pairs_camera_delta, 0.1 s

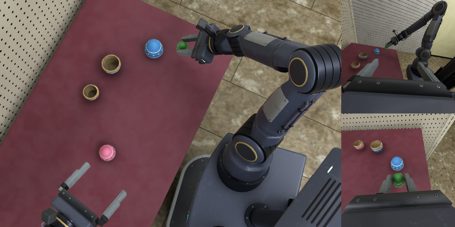R 41 -213 1245, -68 -6 73, 32 -92 22, 36. L -165 167 973, 61 -69 39, 79 52 -31, 110. Camera 2116, 0 -23 -97

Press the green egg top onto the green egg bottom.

R: position x=-45 y=+15 z=-18 rotation rx=-0.1 ry=-1.3 rz=-3.4 grip=-36 | L: position x=+0 y=+0 z=+0
